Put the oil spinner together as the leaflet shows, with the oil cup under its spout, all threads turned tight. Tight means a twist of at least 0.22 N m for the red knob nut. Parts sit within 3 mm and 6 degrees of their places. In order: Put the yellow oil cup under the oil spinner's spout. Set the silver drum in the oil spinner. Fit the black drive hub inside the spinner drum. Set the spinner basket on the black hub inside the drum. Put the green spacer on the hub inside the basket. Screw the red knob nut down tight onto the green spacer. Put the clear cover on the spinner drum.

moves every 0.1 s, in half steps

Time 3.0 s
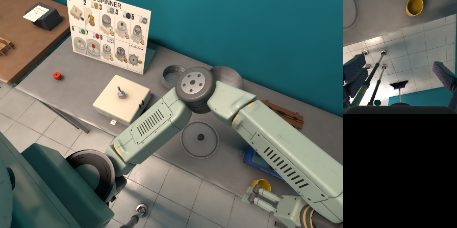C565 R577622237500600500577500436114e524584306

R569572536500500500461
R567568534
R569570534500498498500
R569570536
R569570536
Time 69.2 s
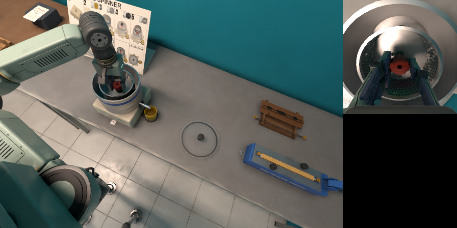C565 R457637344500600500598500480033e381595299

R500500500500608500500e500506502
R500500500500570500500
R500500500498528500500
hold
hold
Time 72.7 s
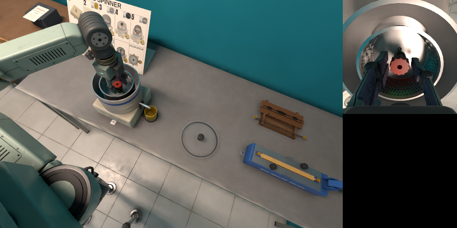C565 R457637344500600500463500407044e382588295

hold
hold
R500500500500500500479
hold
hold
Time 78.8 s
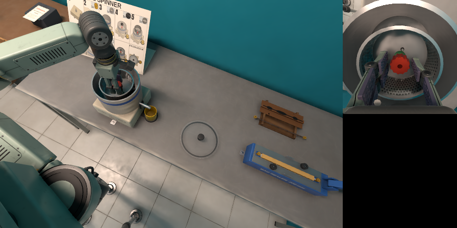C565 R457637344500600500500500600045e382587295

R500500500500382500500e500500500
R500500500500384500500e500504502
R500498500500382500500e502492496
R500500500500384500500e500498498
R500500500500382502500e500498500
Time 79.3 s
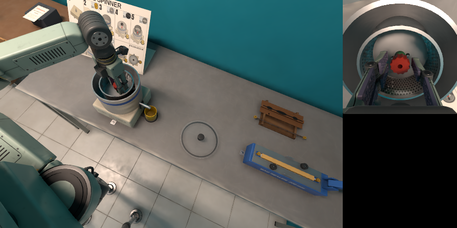C565 R457637344500600500414500551045e382587295

R500500500500384500500e500502502
R500500500500382500500e498506502
R500500500500384500500e500500500
R500500500500382500500e500504502
R500500500500382502500e502490496
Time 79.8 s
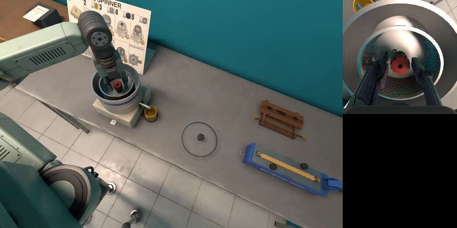C565 R457637344500600500409500459045e382587295

R500500500500386500500e502498500
R500500500500384500500e500500500
R500500500500408500500e498512506
R500500500500452500500
R500500500500488500500
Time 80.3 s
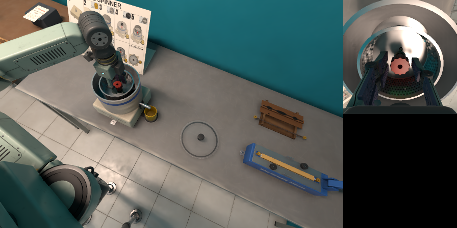C565 R457637344500600500467500405045e382588295

hold
R500500500500500500479
hold
hold
hold
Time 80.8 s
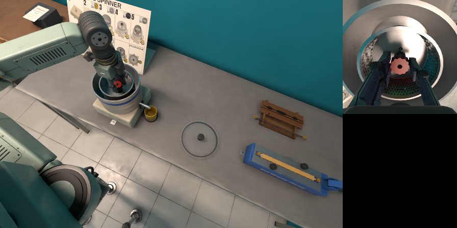C565 R457637344500600500468500405034e382588295

hold
hold
hold
hold
R500500500500526500500
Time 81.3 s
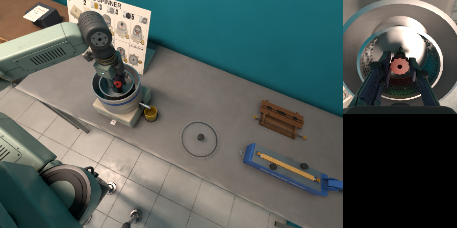C565 R457637344500600500468500405034e382588295

R500500500500570500500
R500500500500602500500
R500500500500614500500
R500500500500618500500e500520510
R500500502500616500500e500492496
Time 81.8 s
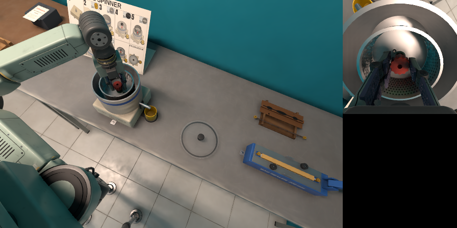C565 R457637344500600500404500471034e381596299

R500500502500616500500e500500500
R500500502500614500500e500498500
R500500502500618500500e500504502
R500500500500618500500e500496498
R500500502500616500500e502506504
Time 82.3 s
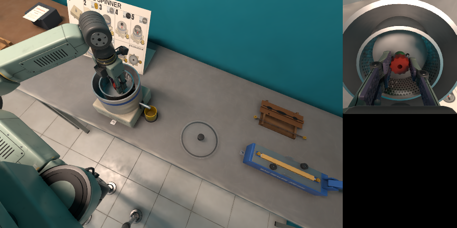C565 R457637344500600500426500568034e381595299

R502500500500616500500e500498500
R502500500500616500500e500502502
R502500500500618500500e500492496
R500500500500616500500e500504502
R502500500500616500500e500498500
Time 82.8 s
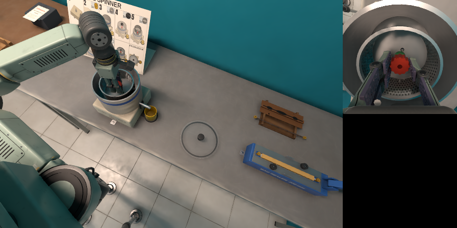C565 R457637344500600500521500598034e381596299

R502500500500616500500e502504504
R502500500500616500500e502494498
R502500500500616500500e502494498
R500498500500618500500e500496498
R500498500500616500500e500504502
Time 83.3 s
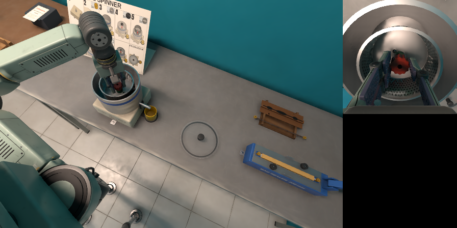C565 R457637344500600500595500532034e381595299

R500498500500618500500e500500500
R502498500500618500500e502500502
R500498500500616500500e502500502
R500498500500590500500
R500498500500550500500
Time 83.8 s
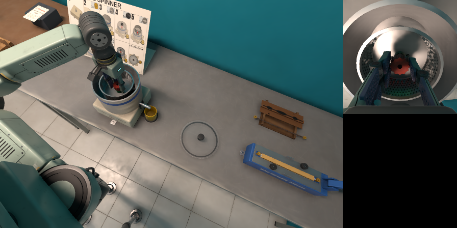C565 R457637344500600500582500443034e381597299

hold
hold
R500498500500500500511
hold
hold
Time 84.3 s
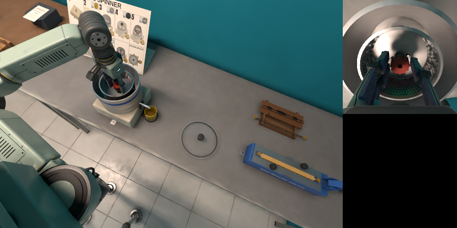C565 R457637344500600500581500441040e381598300

hold
R500500500500492500500
R500500500500452500500e502472488
R500500500500410500500
R500500500500388500500
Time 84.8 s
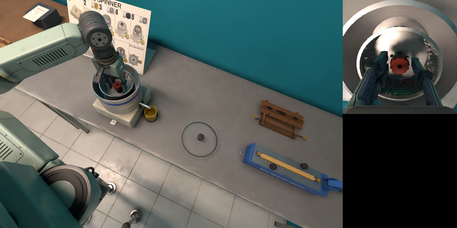C565 R457637344500600500598500480045e381593297

R500500500500384500500
R500500500500384500500e502480490
R500500500500384500500e500490494
R500500500500384498500e498500498
R500500500500386500500e498502500
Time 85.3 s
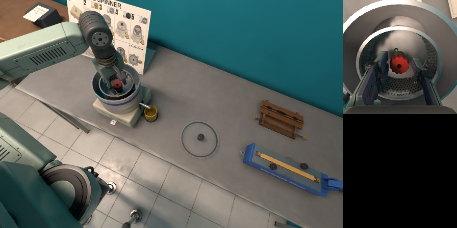C565 R457637344500600500567500574045e382587295

R500500500500384500500e500500500
R500500500500382500500e500504502
R498500500500382500500e498502500
R500500500500386500500e498504502
R500500500500384500500e500494496
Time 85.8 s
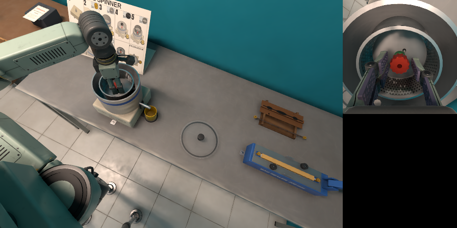C565 R457637344500600500470500595045e382587295

R500500500500382500500e502496498
R500500500500382500500e500502500
R500500500500384500500e500500500
R500500500500384500500e498504502
R500500500500386500500e500500500
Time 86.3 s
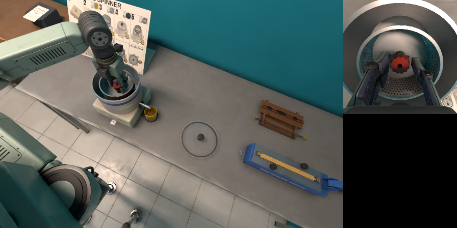C565 R457637344500600500402500522045e382587295

R500500500500382500500e500504502
R500500500500382500500e500504502
R500500500500384500500e500500500
R500500500500384500500e500496498
R500500500500384500500e502492496
